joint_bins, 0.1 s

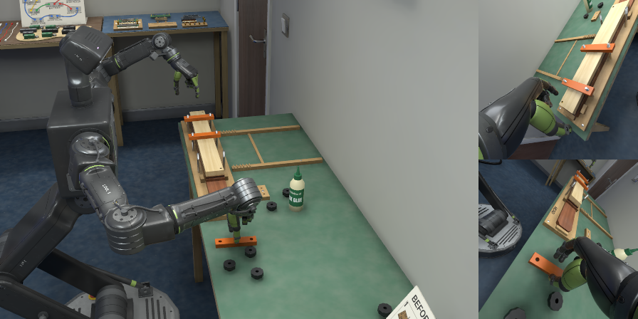R joints 75 75 -73 94 121 -79 -71, 415 -345 37, 0 -1 -100, 7 100 0, 34, tips 15 23 124, 24 73 125, 6 72 125, -10 40 65, -21 39 59. L joints 134 98 -109 107 105 -81 -20, 370 438 151, 1 0 -100, -84 55 0, 49, tips 15 -3 125, 15 -90 126, 6 -44 74, -10 -40 66, -21 -39 60. Torso joints 332. Base. Camera 204 -1486 916, 17 86 -48, 98 -19 0

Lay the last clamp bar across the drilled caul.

126 128 127 128 127 130 126 80 128 128 128 128 127 128 128 128 128 128 128 128 128 128 128 128 128 128 128 128 128 128 129 128 128 128 128 128 128 128 128 128 128 128 128 128 128 128 128 128 128 128
